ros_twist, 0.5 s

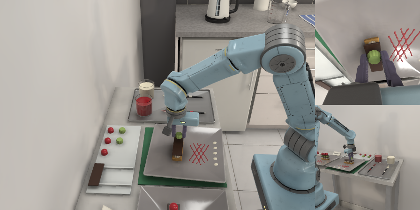R 497 -37 68, 0 0 -100, -100 8 0, 25. Camera 507 718 728, 6 -81 -58, -100 -6 -2

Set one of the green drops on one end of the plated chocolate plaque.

twist: {linear: {x: 0.000, y: 0.000, z: -0.023}, angular: {x: 0.00, y: 0.00, z: 0.00}}
gripper: {position: 0.024}
